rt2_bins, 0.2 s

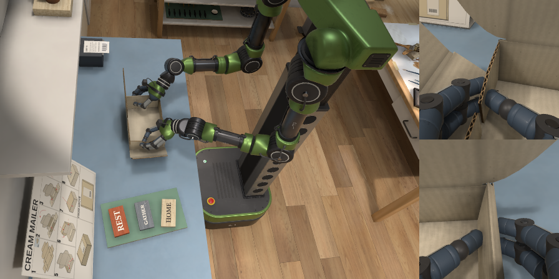R 571 -124 47, 75 -2 -66, 5 -99 9, 10, tips 0 -14 142, 12 14 144, -12 13 145. L 544 96 46, 83 25 -49, 23 -97 -10, 0, tips 0 3 142, 12 -10 147, -12 -11 147. Base. Camera 587 846 1313, -21 -50 -84, -98 14 17

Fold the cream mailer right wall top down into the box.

0 128 128 128 128 128 128 255 128 125 129 128 131 129 128 130 129 128 128 128 128 128 128 255 128 128 128 128 128 128 128 128 128 128 128 128
